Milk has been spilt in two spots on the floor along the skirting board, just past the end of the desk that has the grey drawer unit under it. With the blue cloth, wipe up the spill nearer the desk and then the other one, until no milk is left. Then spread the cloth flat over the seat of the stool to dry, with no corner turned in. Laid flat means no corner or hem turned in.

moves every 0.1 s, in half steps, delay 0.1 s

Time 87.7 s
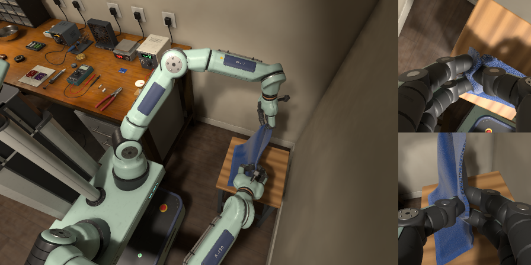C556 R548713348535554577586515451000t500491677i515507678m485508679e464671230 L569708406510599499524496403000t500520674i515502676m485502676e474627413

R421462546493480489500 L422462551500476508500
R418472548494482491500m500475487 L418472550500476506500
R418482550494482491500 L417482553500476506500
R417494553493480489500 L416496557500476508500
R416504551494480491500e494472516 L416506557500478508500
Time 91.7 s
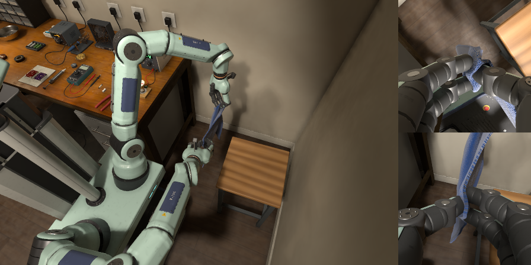C556 R499717379520557579598496478000t500491677i515508678m485508679e457645246 L519712436500600500558500419000t500520674i515502676m485501676e442609409

hold
hold
hold
hold
hold
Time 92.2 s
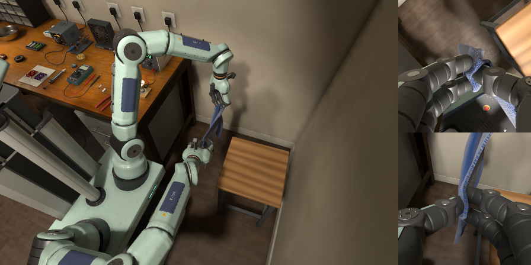C556 R499717379520557579598496478000t500491677i515508678m485508679e457645246 L519712436500600500558500419000t500520674i515502676m485501676e442609409

hold
hold
hold
hold
hold
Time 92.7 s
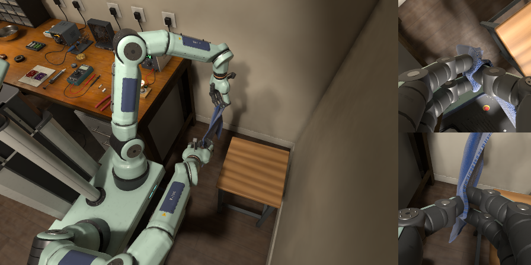C556 R499717379520557579598496478000t500491677i515508678m485508679e457645246 L519712436500600500558500419000t500520674i515502676m485501676e442609409

hold
hold
hold
hold
hold
